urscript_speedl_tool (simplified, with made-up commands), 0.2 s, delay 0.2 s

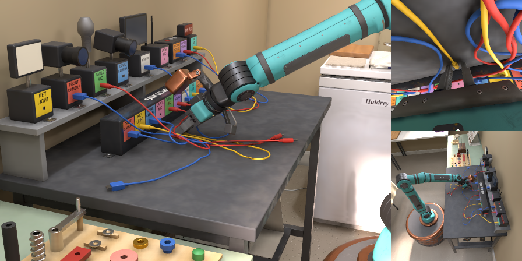R -33 446 1325, -64 69 35, -48 0 -88, 23. Camera 463, 0 32 95, 100 -1 0

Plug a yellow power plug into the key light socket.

speedl(in_tool([0.001, -0.002, 0.000, 0.00, 0.00, 0.00]), a=5)
rq_move(255)
